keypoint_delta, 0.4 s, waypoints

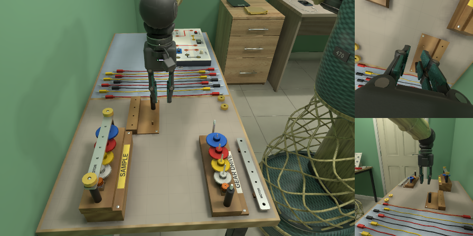R -42 390 567, 0 100 -1, -100 0 -5, 29. Camera 499, 0 65 76, 100 -1 0

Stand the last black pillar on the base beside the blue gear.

R463522576500500500500500500
